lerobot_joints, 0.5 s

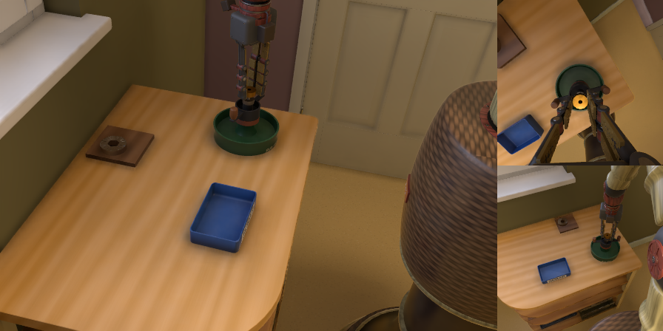R joints 18 25 35 88 0 33 -168, 569 -176 856, -1 0 -100, -50 -86 1, 29. Torso joints 251. Base. Camera 349 854 1479, 15 -76 -63, -97 -25 7
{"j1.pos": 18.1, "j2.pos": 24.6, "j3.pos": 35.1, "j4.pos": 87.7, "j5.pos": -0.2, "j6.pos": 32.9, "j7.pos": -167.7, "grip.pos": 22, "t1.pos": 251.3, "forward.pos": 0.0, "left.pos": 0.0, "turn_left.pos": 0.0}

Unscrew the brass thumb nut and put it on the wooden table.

{"j1.pos": 16.3, "j2.pos": 24.2, "j3.pos": 33.5, "j4.pos": 86.6, "j5.pos": -0.3, "j6.pos": 36.0, "j7.pos": -160.2, "grip.pos": 15, "t1.pos": 251.3, "forward.pos": 0.2, "left.pos": 0.0, "turn_left.pos": 0.0}
